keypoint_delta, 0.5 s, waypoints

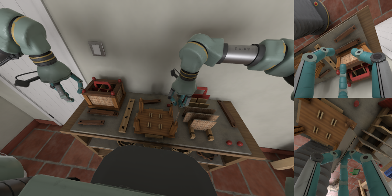R 149 353 305, 1 100 0, 99 -1 -16, 1, tips 0 -12 145, 7 5 143, -3 5 145. L -333 302 314, 1 100 0, -99 1 14, 44, tips 0 30 146, 26 -15 146, -26 -15 147. Base. Camera 567, 0 72 70, 100 0 0

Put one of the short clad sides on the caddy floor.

R501589500467501505533500494t500529480i470482470m532479466 L500500500504500500495500501t500499500i500500500m500500500 B500500500
